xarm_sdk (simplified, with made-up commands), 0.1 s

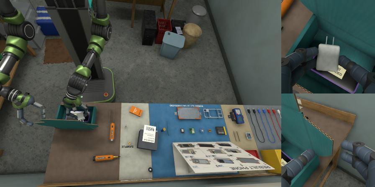R 581 -177 163, 78 38 -50, 47 -88 7, 45, tips 0 -32 146, 12 30 146, -12 30 146. L 560 25 95, 46 13 -88, 27 -96 0, 34, tips 0 25 145, 12 -25 146, -12 -25 146. Base. Camera 819 251 958, -38 17 -91, 15 98 12
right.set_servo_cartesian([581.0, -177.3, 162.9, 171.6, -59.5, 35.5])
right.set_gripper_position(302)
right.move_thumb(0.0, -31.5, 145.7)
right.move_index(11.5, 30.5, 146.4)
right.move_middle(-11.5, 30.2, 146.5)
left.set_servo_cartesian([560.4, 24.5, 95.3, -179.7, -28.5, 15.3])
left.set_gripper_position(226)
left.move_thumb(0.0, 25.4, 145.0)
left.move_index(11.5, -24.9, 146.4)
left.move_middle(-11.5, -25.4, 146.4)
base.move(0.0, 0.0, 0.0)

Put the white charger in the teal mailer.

right.set_servo_cartesian([581.2, -177.3, 162.9, 171.5, -59.5, 35.6])
right.move_thumb(0.0, -31.8, 145.7)
right.move_index(11.5, 30.5, 147.1)
right.move_middle(-11.5, 30.1, 147.1)
left.set_servo_cartesian([564.6, 24.4, 60.6, -179.7, -28.5, 15.3])
left.set_gripper_position(127)
left.move_thumb(0.0, 17.4, 142.7)
left.move_index(11.5, -18.7, 145.3)
left.move_middle(-11.5, -18.7, 144.9)
base.move(0.0, 0.1, 0.0)
